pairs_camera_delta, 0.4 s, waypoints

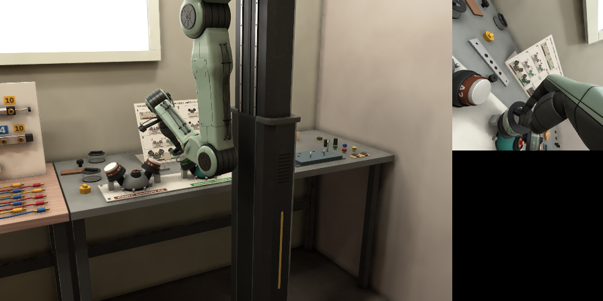R -191 -23 1636, 44 77 45, -33 -33 88, 1, tips 21 41 149, 23 67 151, 8 54 76, -14 51 67. Base. Camera 568, 0 -96 -27

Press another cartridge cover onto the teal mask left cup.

position x=+11 y=+18 z=+11 rotation rx=-0.1 ry=-0.1 rz=-0.1 grip=-1 thumb thumb_x=+1 thumb_y=+9 thumb_z=-3 index index_x=+1 index_y=-9 index_z=-3 middle middle_x=+0 middle_y=-1 middle_z=+1 ring ring_x=+0 ring_y=+0 ring_z=+0 | base forward=+0 left=+0 turn_left=+0.0
